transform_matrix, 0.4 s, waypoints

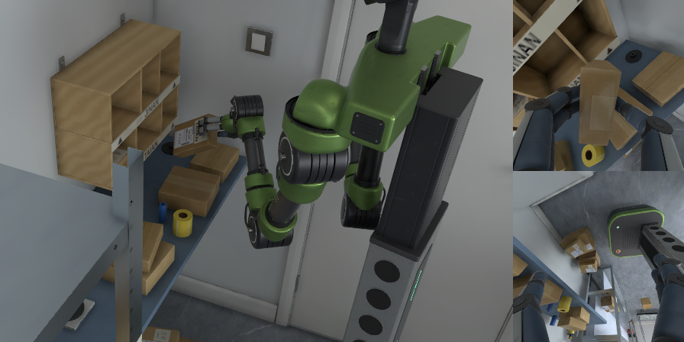R 275 -361 140, 7 32 -94, -100 7 -5, 126, tips 0 -84 140, 12 83 142, -12 83 142. L 560 -160 259, 82 -2 -57, -40 -75 -54, 33, tips 0 24 144, 12 -26 146, -12 -26 146. Base. Camera -300 1294 1320, 35 -74 -57, -86 -49 11
right matrix: -0.047 -0.996 0.074 0.275 -0.945 0.068 0.321 -0.361 -0.325 -0.055 -0.944 0.140; gripper: 0.126; thumb: 0.000 -0.084 0.140; index: 0.012 0.083 0.142; middle: -0.012 0.083 0.142
left matrix: 0.416 -0.397 0.818 0.560 -0.667 -0.745 -0.023 -0.160 0.619 -0.536 -0.575 0.259; gripper: 0.033; thumb: 0.000 0.024 0.144; index: 0.012 -0.026 0.146; middle: -0.012 -0.026 0.146
base: 0.000 0.000 0.000

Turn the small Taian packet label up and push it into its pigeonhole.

right matrix: -0.049 -0.997 0.061 0.273 -0.946 0.066 0.317 -0.362 -0.320 -0.042 -0.946 0.139; index: 0.012 0.083 0.141
left matrix: 0.305 -0.287 0.908 0.558 -0.847 -0.518 0.121 -0.169 0.436 -0.806 -0.401 0.272; gripper: 0.019; thumb: 0.000 -0.002 0.132; index: 0.012 -0.001 0.137; middle: -0.012 -0.002 0.138
base: -0.001 0.000 0.000
